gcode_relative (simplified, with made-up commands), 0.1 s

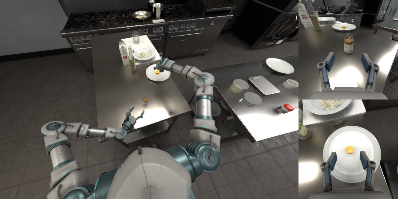R 761 -343 108, 66 -9 -75, -16 -99 -2, 66. L 417 -49 75, 70 -68 -21, -70 -72 0, 75. Base. Head -18 58. Camera 75 -23 751, 50 -17 -85, -31 -95 0

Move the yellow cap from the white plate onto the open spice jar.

T1 G91 G1 X8.2 Y-3.8 Z-13.9 A0.0 B0.0 C0.0 S61.1
T2 G91 G1 X11.1 Y-11.2 Z-4.7
